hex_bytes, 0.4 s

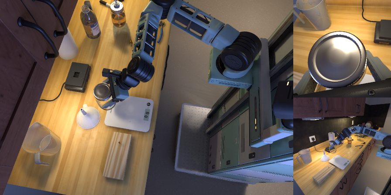R -177 823 344, -70 69 -16, -23 0 97, 80. Camera 1025, 0 93 38, 100 0 0

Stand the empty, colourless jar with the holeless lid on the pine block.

8423398108EB80B70E5E8
